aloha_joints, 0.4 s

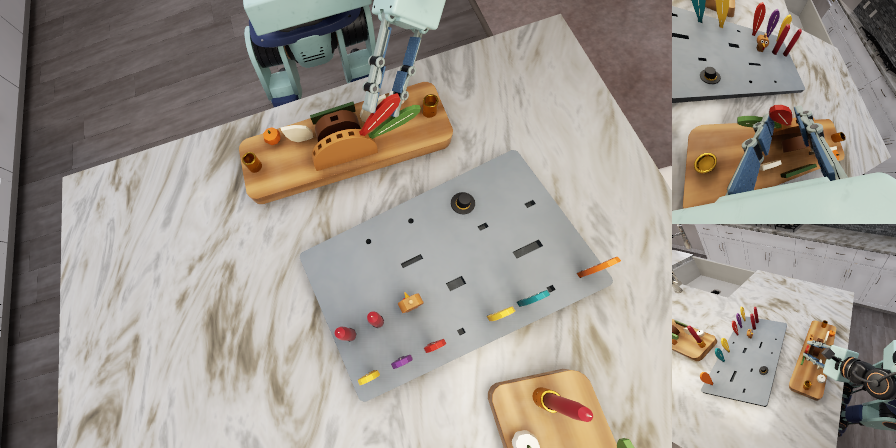R joints -79 20 -30 137 -71 47 93, 418 128 163, 67 -44 -59, 6 -76 64, 39. Torso joints 438. Camera 811 76 700, -33 -11 -94, 16 97 -17
[-1.387, 0.352, -0.529, 2.392, -1.240, 0.813, 1.620, 0.28, 0.438]

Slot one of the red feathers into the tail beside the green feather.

[-1.303, 0.312, -0.403, 2.398, -1.237, 0.878, 1.624, 0.28, 0.438]
